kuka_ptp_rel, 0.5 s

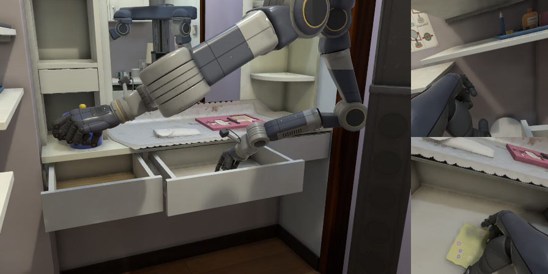R joints -27 -14 5 86 -41 -47 105, 414 -170 648, 32 25 -91, 62 -79 0, 67, tips 15 -9 124, 15 102 125, 6 43 74, -10 41 66, -21 39 60. L joints 58 65 -108 94 -4 -81 130, 582 351 887, 57 13 -81, -36 -85 -39, 30, tips 16 -16 107, 16 -77 108, 6 -44 74, -10 -40 66, -21 -39 60. Torso joints 572. Base. Camera -103 959 1143, 44 -86 -27, -89 -46 0

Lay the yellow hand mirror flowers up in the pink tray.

R: PTP_REL {A1 -0.02, A2 -0.15, A3 -0.11, A4 0.54, A5 0.17, A6 -0.38, A7 -0.22}
R: GRIP(47.6)
R: SET_thumb({thumb_x 0.8, thumb_y 12.0, thumb_z -0.5})
R: SET_index({index_x 0.0, index_y -14.4, index_z -3.8})
L: GRIP(30.1)
